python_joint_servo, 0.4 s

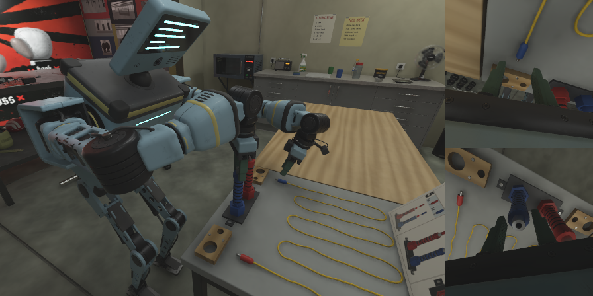R joints 126 17 -80 86 -86 102 -149, 528 -47 158, -1 0 -100, -63 78 0, 41. L joints 118 14 -84 42 95 -109 -144, 619 186 65, -34 -2 -94, 12 -99 -2, 42. Torso joints 354. Base. Camera 721 -535 497, -41 80 -45, 89 46 1
right.servo_j([2.196, 0.290, -1.389, 1.497, -1.496, 1.784, -2.600])
right.gripper.move(0.041)
left.servo_j([2.063, 0.248, -1.460, 0.726, 1.656, -1.902, -2.510])
left.gripper.move(0.042)
torso.move(0.354)
base.move(0.000, 0.000, 0.000)

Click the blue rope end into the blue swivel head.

right.servo_j([2.190, 0.289, -1.380, 1.497, -1.503, 1.792, -2.890])
